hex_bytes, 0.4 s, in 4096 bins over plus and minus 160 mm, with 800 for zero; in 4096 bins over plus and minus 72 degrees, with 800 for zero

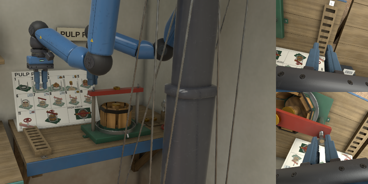R -196 270 1298, 0 100 0, -50 0 -87, 17. L -386 267 1164, 1 100 0, -85 0 -53, 18. Base. Camera 1270, 1 23 97, 100 -5 0

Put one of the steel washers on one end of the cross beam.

85E80185A8157F4800FEB800800800800800800CFE800800800
